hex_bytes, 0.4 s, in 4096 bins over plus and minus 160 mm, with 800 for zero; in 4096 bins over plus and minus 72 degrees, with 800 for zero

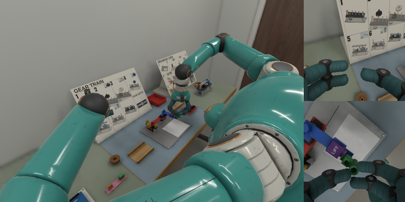R 136 477 665, 0 100 1, 100 0 -1, 2, tips 0 -13 130, 12 11 132, -12 1 127. L -223 356 478, -33 65 68, 90 0 44, 17, tips 0 18 129, 12 -17 131, -12 -16 130. Base. Camera 589, -1 51 86, 100 2 0

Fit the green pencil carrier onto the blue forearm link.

7FA7F883D800800800FFF800800800800800800800800800800800800800800800DD5800800800800800800800800800800800800
